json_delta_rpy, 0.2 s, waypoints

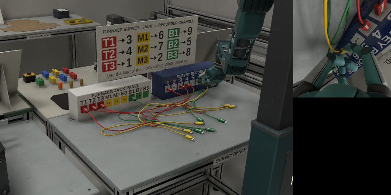R 551 -260 57, 69 0 -72, 72 1 69, 26, tips 0 30 107, 14 8 150, -15 9 151. Base. Camera -768 1016 730, 76 -53 -39, -56 -83 3

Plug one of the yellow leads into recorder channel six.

{"arm": {"position": {"x": 10.2, "y": 0.7, "z": -0.1}, "grip": 0.07, "thumb": {"thumb_x": 0.0, "thumb_y": -0.1, "thumb_z": 0.0}, "index": {"index_x": -14.5, "index_y": -8.7, "index_z": -8.7}, "middle": {"middle_x": 14.7, "middle_y": -8.9, "middle_z": -8.7}}, "base": {"forward": -0.1, "left": 0.0, "turn_left": 0.0}}
